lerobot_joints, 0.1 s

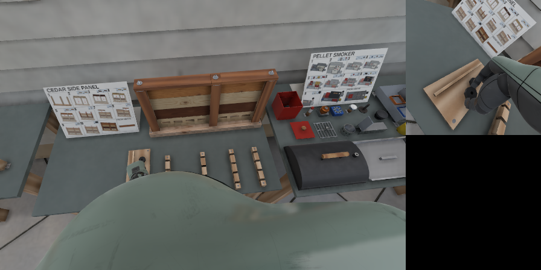R joints -21 -9 95 -13 -51 23, 491 139 738, 0 0 -100, 100 6 0, 14, tips 19 32 148, 21 79 150, 8 52 79, -13 49 71. Torso joints 725. Base. Head -24 60. Camera 91 -27 1688, 46 -20 -87, -40 -92 0
{"j1.pos": -21.0, "j2.pos": -9.0, "j3.pos": 94.6, "j4.pos": -13.3, "j5.pos": -50.8, "j6.pos": 23.0, "grip.pos": 12, "thumb_x.pos": 19.2, "thumb_y.pos": 31.9, "thumb_z.pos": 148.5, "index_x.pos": 20.7, "index_y.pos": 78.9, "index_z.pos": 150.2, "middle_x.pos": 8.5, "middle_y.pos": 51.7, "middle_z.pos": 79.1, "ring_x.pos": -13.4, "ring_y.pos": 49.3, "ring_z.pos": 70.8, "t1.pos": 724.6, "forward.pos": 0.0, "left.pos": 0.0, "turn_left.pos": 0.0, "pan.pos": -23.7, "tilt.pos": 59.9}

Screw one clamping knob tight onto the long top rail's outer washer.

{"j1.pos": -17.1, "j2.pos": -7.9, "j3.pos": 101.3, "j4.pos": -7.1, "j5.pos": -57.4, "j6.pos": 11.6, "grip.pos": 0, "thumb_x.pos": 20.4, "thumb_y.pos": 45.5, "thumb_z.pos": 145.4, "index_x.pos": 22.5, "index_y.pos": 65.8, "index_z.pos": 147.0, "middle_x.pos": 8.4, "middle_y.pos": 52.2, "middle_z.pos": 77.0, "ring_x.pos": -13.4, "ring_y.pos": 50.1, "ring_z.pos": 68.7, "t1.pos": 724.6, "forward.pos": 0.0, "left.pos": 0.0, "turn_left.pos": 0.0, "pan.pos": -23.7, "tilt.pos": 59.9}
